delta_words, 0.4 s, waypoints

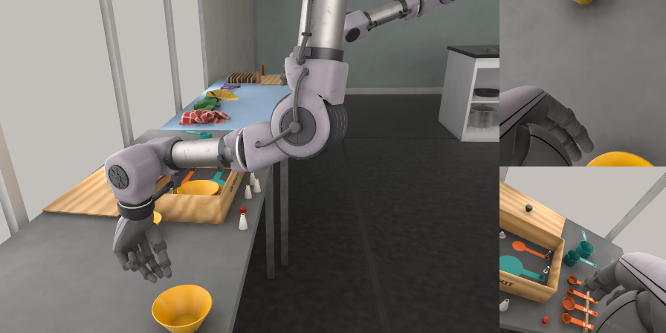R 155 233 1247, 0 100 0, -88 0 48, 96, tips 15 -12 123, 26 105 124, 5 106 125, -16 106 122, -40 102 103. L -192 475 619, 42 84 -33, 66 -54 -53, 26, tips 15 -26 125, 22 -67 125, 5 -68 125, -11 -40 66, -27 -38 59. Base. Camera 573, -1 38 92, 100 4 0

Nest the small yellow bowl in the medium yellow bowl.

R right 0 L left 1 down 44 near 4 tipaway 0 close 1t500499500i500500500m500500500r500500500l500500500 B500500500
